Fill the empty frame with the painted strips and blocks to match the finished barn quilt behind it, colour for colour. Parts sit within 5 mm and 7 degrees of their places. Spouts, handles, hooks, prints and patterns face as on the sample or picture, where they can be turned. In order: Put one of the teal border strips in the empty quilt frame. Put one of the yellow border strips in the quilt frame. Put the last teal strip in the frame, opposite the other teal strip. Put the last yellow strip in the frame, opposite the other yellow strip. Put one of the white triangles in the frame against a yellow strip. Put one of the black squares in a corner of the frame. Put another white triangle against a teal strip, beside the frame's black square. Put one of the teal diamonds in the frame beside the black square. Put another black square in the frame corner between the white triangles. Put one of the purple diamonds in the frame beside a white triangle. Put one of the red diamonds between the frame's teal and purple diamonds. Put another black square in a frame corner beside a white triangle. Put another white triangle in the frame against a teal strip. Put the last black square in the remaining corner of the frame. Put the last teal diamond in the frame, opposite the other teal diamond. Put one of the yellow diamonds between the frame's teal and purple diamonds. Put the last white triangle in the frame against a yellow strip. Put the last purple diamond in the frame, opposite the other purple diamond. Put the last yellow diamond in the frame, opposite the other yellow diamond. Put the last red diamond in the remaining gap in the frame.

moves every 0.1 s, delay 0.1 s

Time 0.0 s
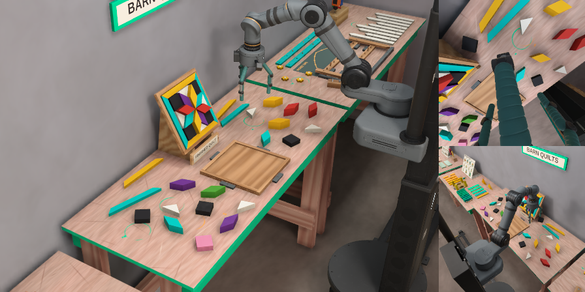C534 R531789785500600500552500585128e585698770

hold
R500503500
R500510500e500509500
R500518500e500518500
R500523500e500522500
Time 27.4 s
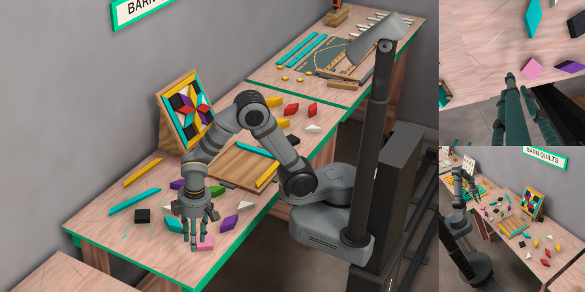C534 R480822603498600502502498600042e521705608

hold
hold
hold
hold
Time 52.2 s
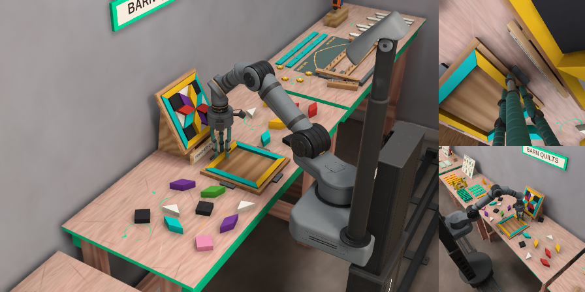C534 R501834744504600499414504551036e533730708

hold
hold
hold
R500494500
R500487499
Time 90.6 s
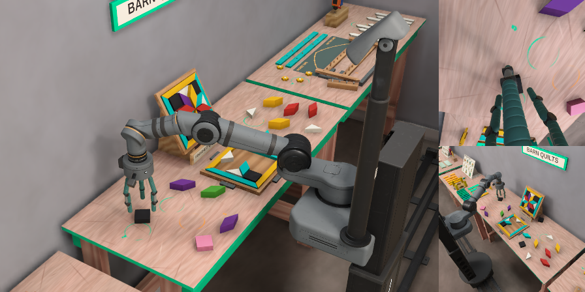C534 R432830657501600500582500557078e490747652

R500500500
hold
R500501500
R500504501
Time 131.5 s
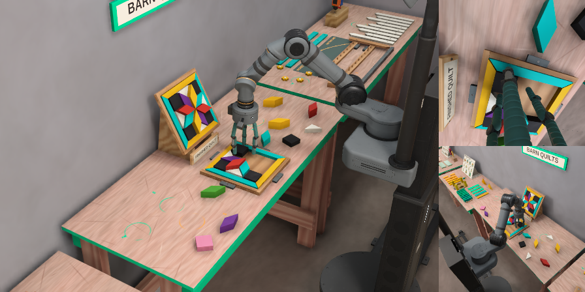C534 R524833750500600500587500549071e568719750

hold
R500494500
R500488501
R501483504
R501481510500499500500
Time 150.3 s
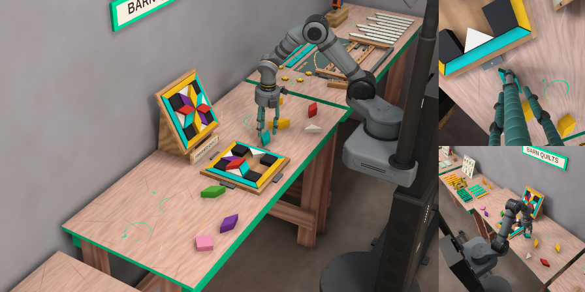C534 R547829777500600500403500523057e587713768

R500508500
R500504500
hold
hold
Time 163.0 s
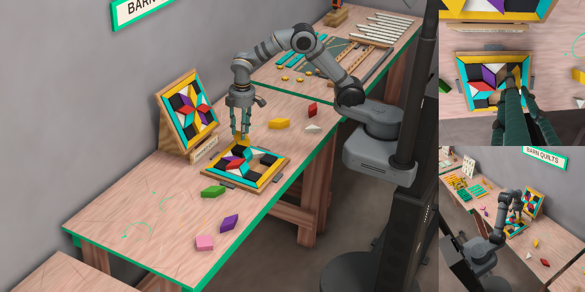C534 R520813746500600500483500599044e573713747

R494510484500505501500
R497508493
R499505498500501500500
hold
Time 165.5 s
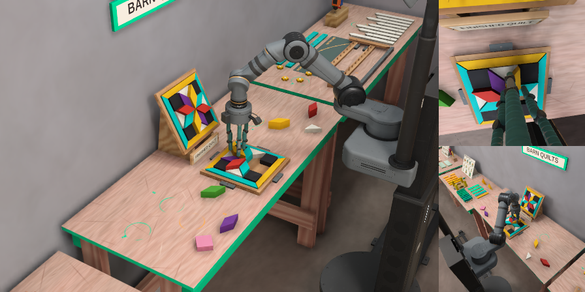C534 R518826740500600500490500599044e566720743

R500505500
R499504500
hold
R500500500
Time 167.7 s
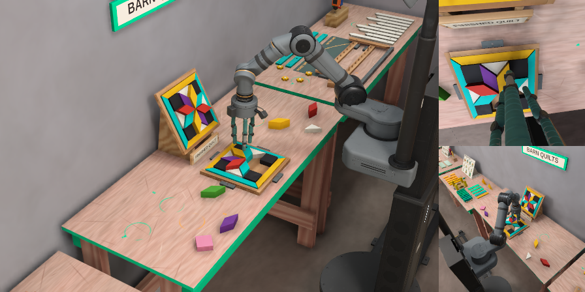C534 R525821745499600500490500599053e574714747

R545498533500501499500
R545500533
R545501532499501499500
R545500533
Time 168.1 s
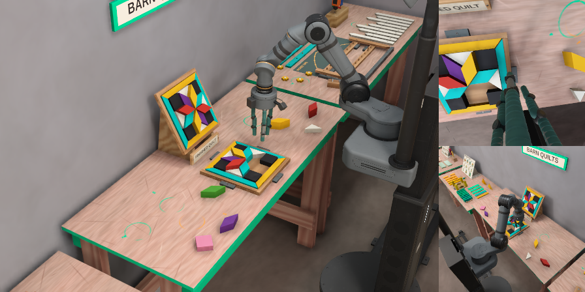C534 R544820759499600500491500600044e588707756

R545500533500501499500
R545500533
R545500532500501499500
R545500533500502499500
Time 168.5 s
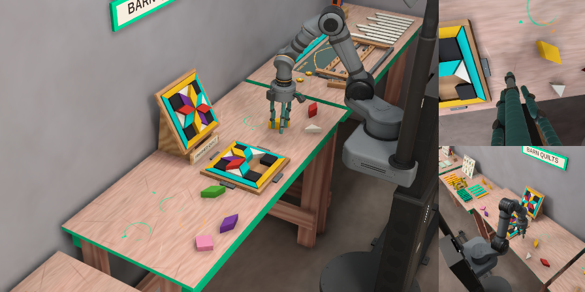C534 R564820773499600500492500600044e602702765

R545500533
R545500533
R544502532501501499500
R540505530
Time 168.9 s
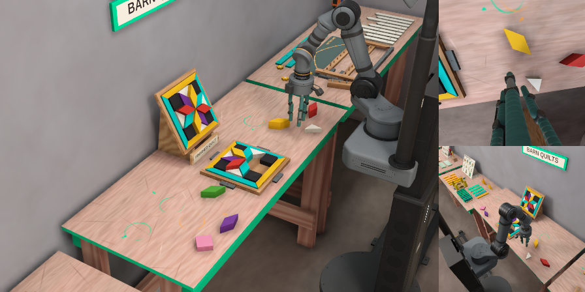C534 R583820787499600499494501600044e616700772

R535508526
R524514517500501499500
R514519510
R505517504
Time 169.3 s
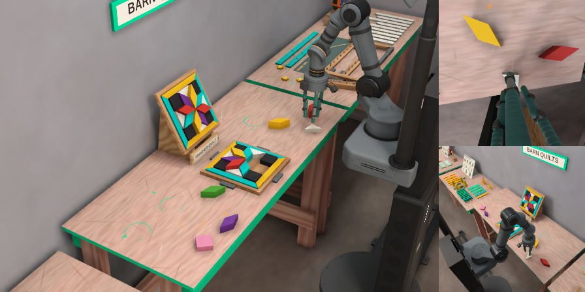C534 R598824798499600499495501600044e624701779

R501512501
Re499504502
hold
R500500500
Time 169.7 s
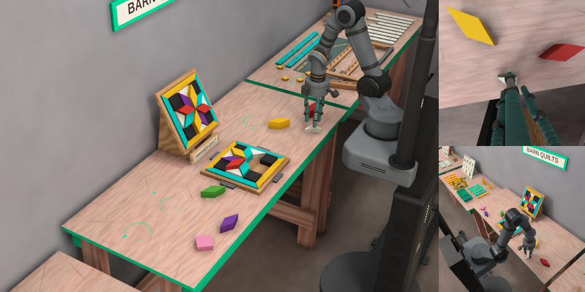C534 R599830799500600499495501600044e621704783

hold
hold
R500504499
R500508498
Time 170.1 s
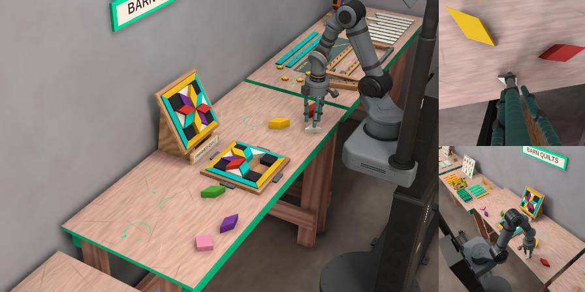C534 R599830799500600500495500600044e621704783

R500511498
R499512499500500500483e497507505
R500509500e498508505
R501504500
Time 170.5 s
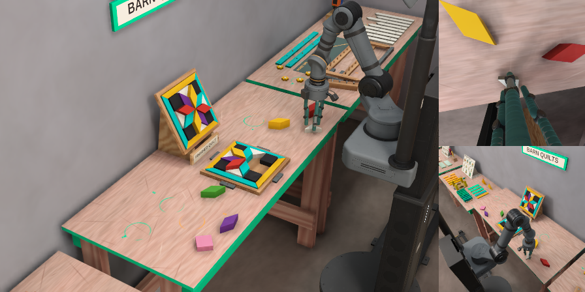C534 R599834798500600500495500600044e619706785

hold
hold
R500500500500500500493
hold
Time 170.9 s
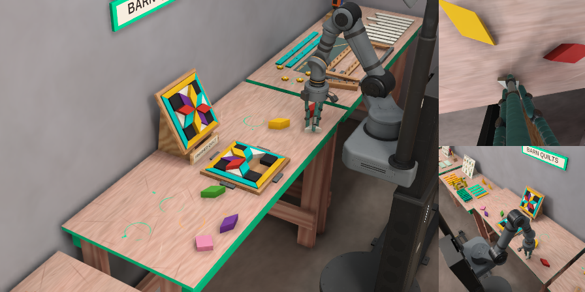C534 R599835798500600500495500600031e619707785

hold
hold
R500494500
R500487500
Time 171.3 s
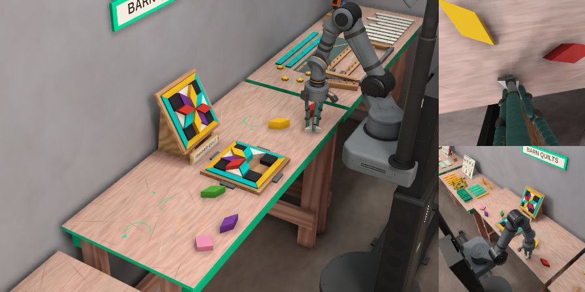C534 R599835798500600500495500600031e619707785

R500478500
R498473498500499500500
R493476490500496500500
R486483481500493500500
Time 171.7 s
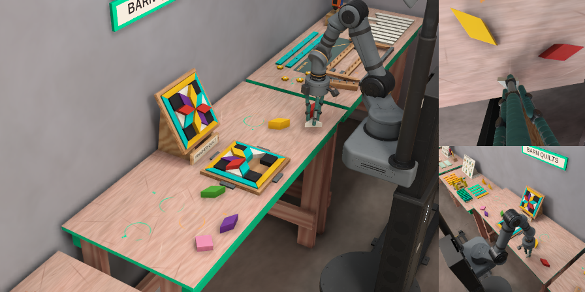C534 R599826798500600500495500600031e624702781

R477490469500489499500
R471494460500486499500
R468497455500484500500
R467499454499484500500
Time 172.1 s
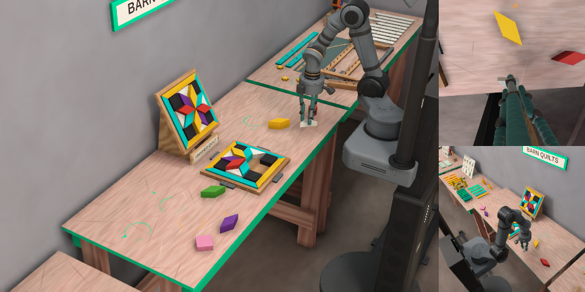C534 R590821786501600501480499598031e622700772

R467500454499484500500
R466500454499484501500
R467500454499483501500
R467500454499483500500
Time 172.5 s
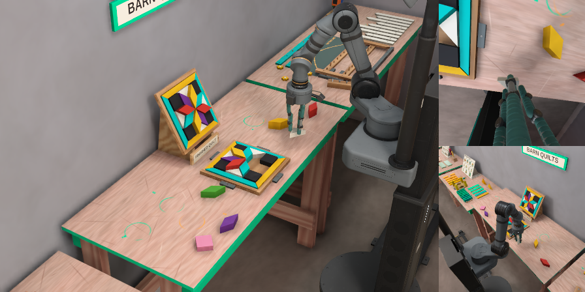C534 R576821766500600501457499590031e611700762

R467500454499484500500
R467500454499484501500
R467500455499484501500
R468501455499484500500
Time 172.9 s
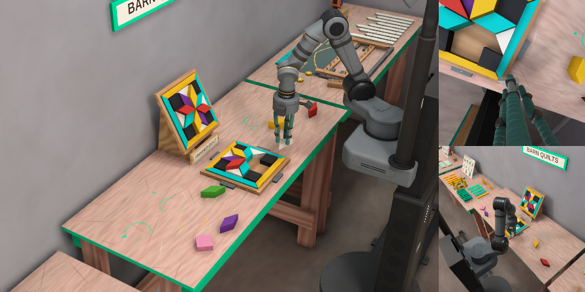C534 R561821746500600500436500577031e599702751

R468502457500484500500
R469503459500485501500
R475506465499488501500
R481509474499491501500
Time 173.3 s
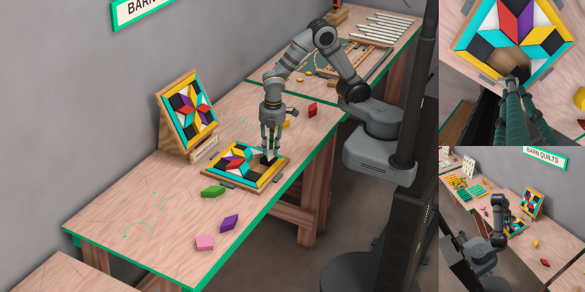C534 R548821728501600501420500559031e587706740

R489510485499494501500
R495509493500497501500
hold
R500501500
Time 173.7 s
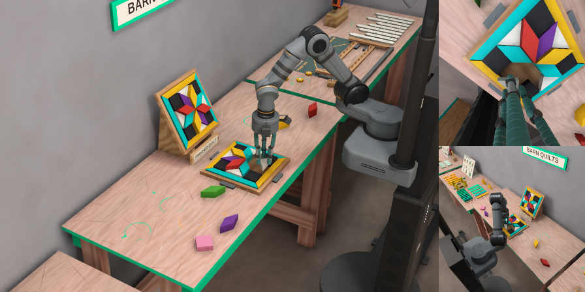C534 R542825720500600500414500551031e581710734

hold
hold
R500501500
R500503501
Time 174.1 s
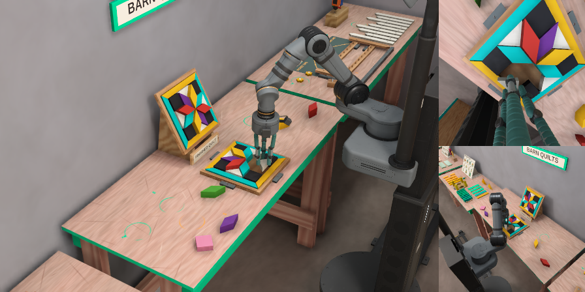C534 R542826720500600500414500551031e581710734

R500505501
R500506501
R500506500
R500505499
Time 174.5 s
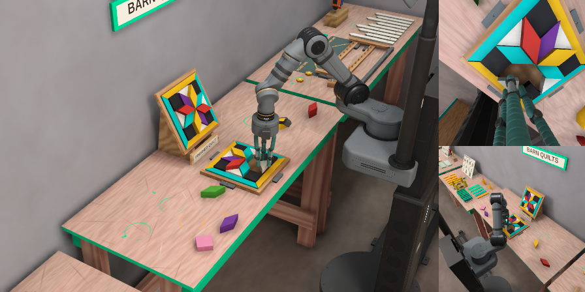C534 R542828720500600500414500551031e580711734

R500505500
R500505500
R501505500
R501505500
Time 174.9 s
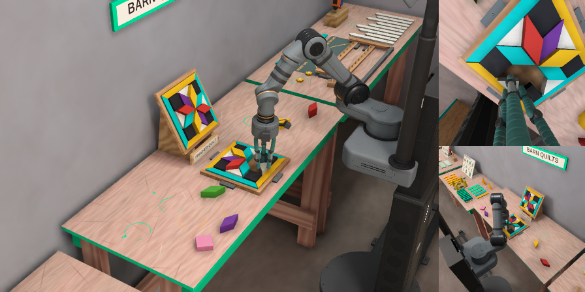C534 R542830720500600500414500551031e579712733

R500505500
R500506499
R500505499
hold
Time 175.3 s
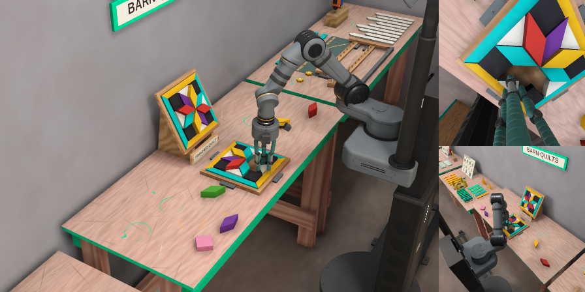C534 R542833720500600500414500551031e578713733

hold
R500500500
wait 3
R500500500500500500510
R500500500500500500508
hold
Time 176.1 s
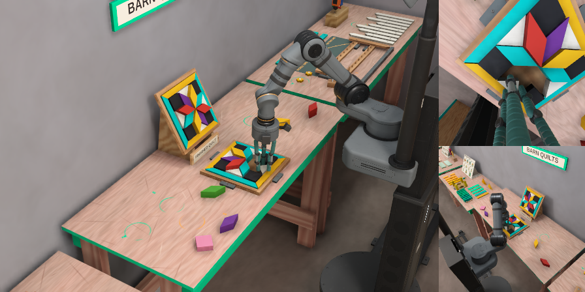C534 R542833720500600500414500551032e577714733

hold
hold
hold
R500495500
R500489500
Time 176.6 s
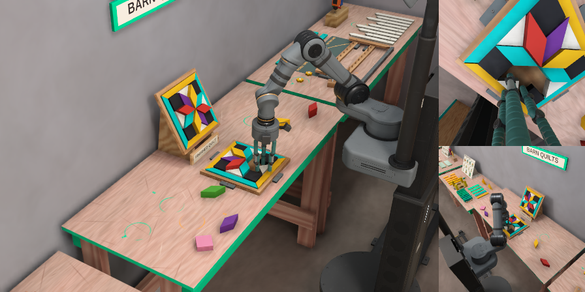C534 R542833720500600500414500551039e577714733

R499483497
R497480491500501500500
R491483479500502500500
R485488467500502500519
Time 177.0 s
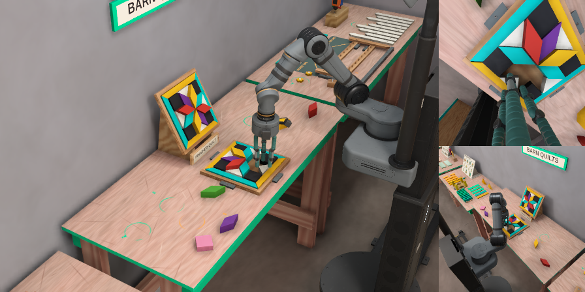C534 R542826718500600500414500552039e581710733

R481494458500502499500
R479498453500503500500
R479500451500503500500
R479500451500503500500
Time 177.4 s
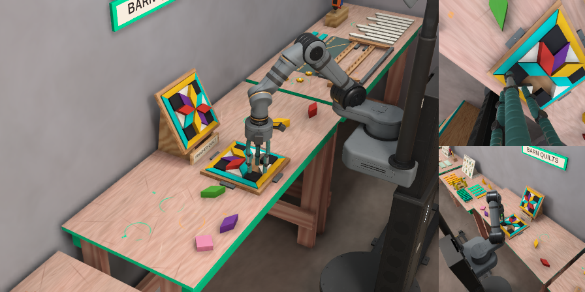C534 R534823702501600500416500555053e576713722

R479500452500503501500
R479500452499503501500
R479500452499503501500
R478500452500503501500
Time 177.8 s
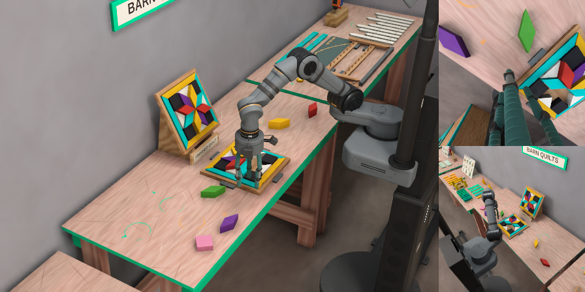C534 R525822681501600500419501559058e568720707

R478500451500502501500
R479501451499503501500
R480502454499503501500
R481504458500502501500
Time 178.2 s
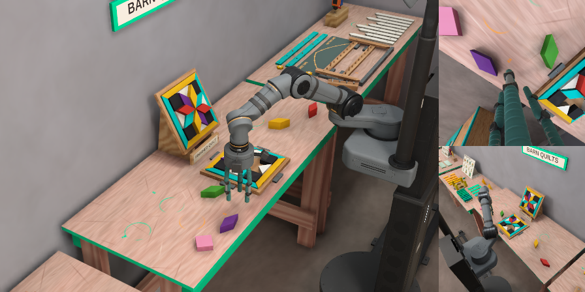C534 R516822660501600500422501562058e561730691

R484507465500502501500
R487509473
R491509485
R496508494
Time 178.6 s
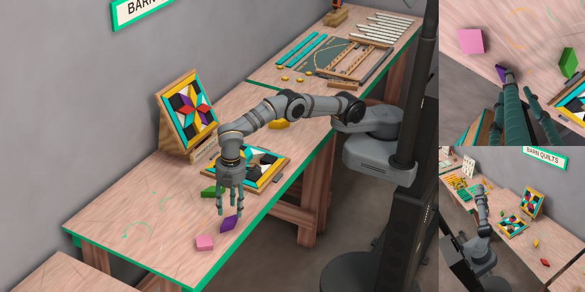C534 R509825644501600500424501565058e557743677

R498504499
R499501499
hold
hold
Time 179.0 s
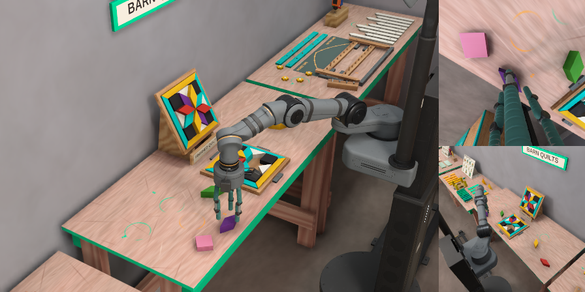C534 R508827643500600500424500565058e556746676

R500504500500501500500
R500508501
R500512501500501500500
R500512500500501500483
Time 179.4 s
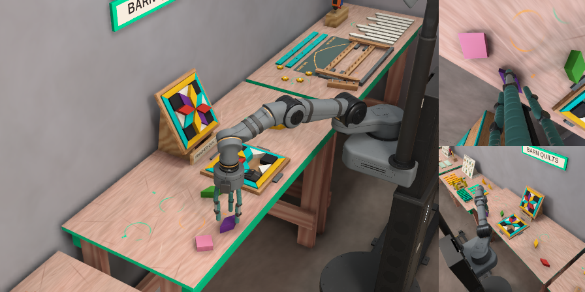C534 R508829643500600500424500565058e556747676

R500508500
R500504500
R500501500
hold
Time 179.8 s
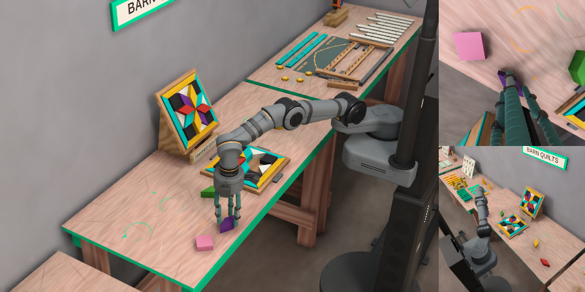C534 R508833643500600500425500566046e556748676

hold
R500500500500500501494
hold
hold
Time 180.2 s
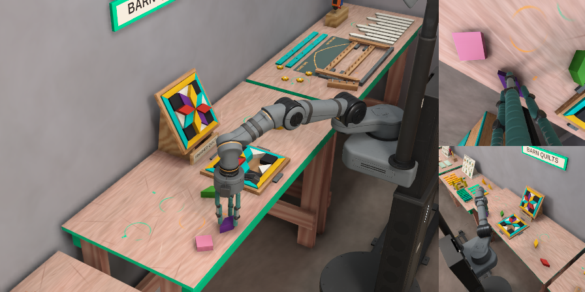C534 R508833643500600500425500566044e556748676

R500494500
R500486500
R500475500
R500468500
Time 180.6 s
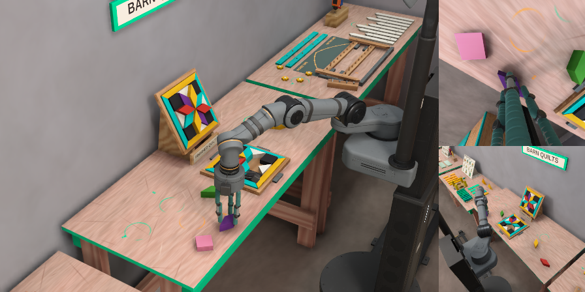C534 R508830643500600500425500566044e556746676

R501470504500501499500
R504476510500503499500
R508483523500507500500
R513488536500512500500
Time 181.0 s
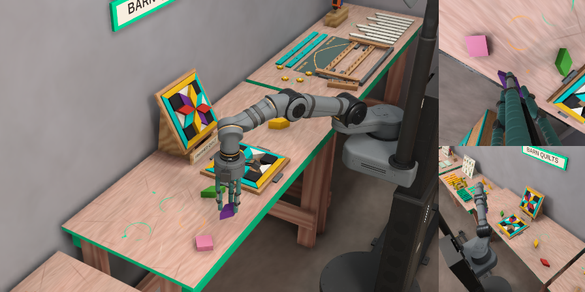C534 R509818645500600500426500568044e558739678

R516493547500515499500
R519497552500517499500
R519500553500518499500
R520500553500518499500
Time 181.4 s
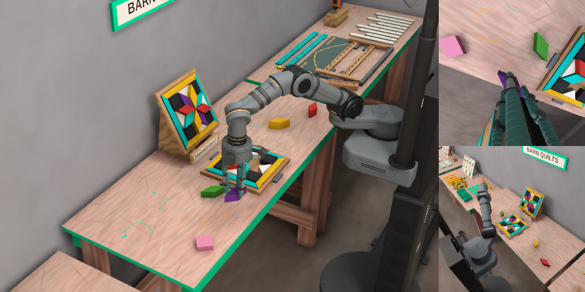C534 R515815663499600500442500581044e563724694

R520500553500518498500e514482541
R519500554500517498500
R519500554500517499500
R519500553501518499500
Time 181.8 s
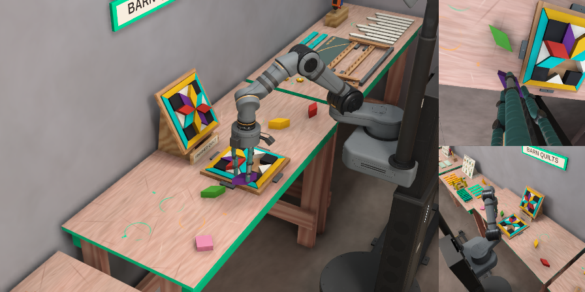C534 R523815686499600499466500594044e570715712

R519500552501518499500
R518500553500517499500
R518501552500517499500
R517503548500516499500
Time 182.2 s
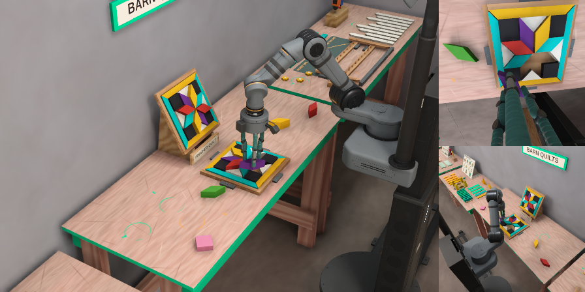C534 R531815709500600499491501600044e578709727

R514506539501513500500
R511509530501510500500
R506510518501506500500
R502509509
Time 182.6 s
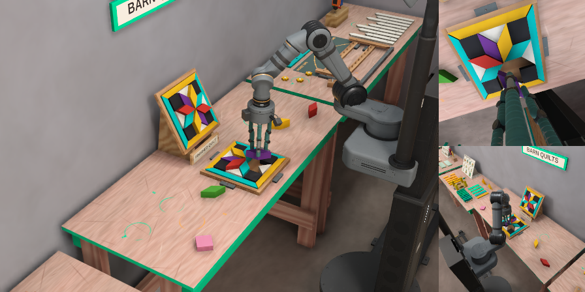C534 R538817726500600499512501599044e583706738

R501505503500501499500
hold
R500500500500500500500
hold
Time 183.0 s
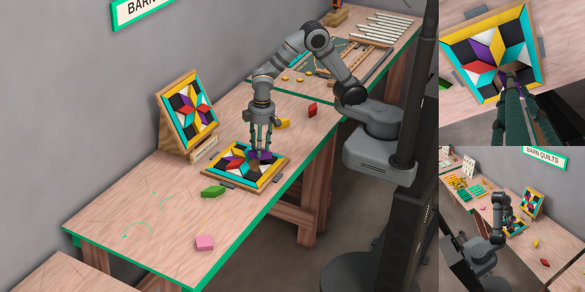C534 R539820729500600499515501599044e582707739

hold
R499502499
R499504500
R499505500
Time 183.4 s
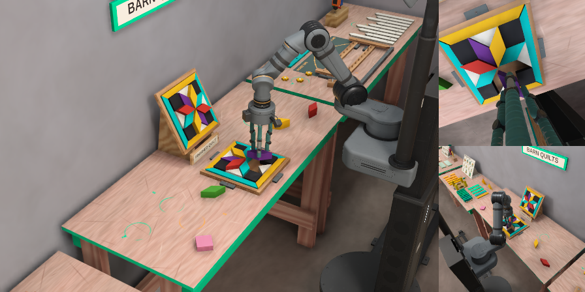C534 R539820729500600500514500599044e582707739

R500505500
R500505500501500501500
R500505500
R500505500
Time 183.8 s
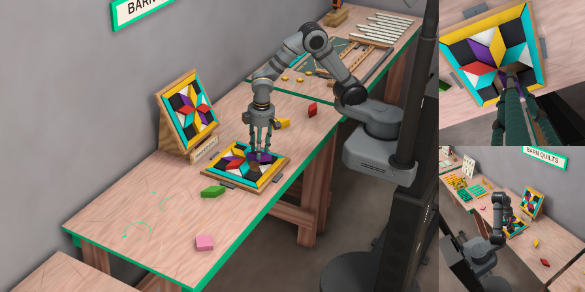C534 R538822729500600500514500599044e580708738

R500505500
R501505500
R501505500
R500505500
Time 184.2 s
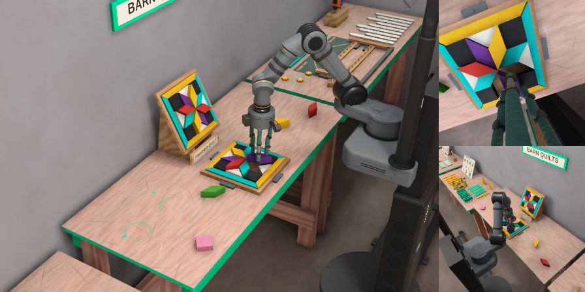C534 R538824729500600500514500599044e579709738

R500505500
R500505500
R500505500
R500505500
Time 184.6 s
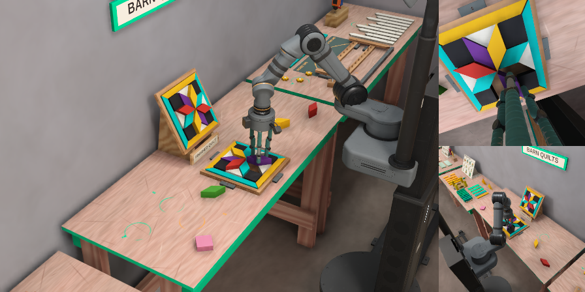C534 R538827729500600500514500599044e578710737

R500505500
R500505500
R500505500
R500505500
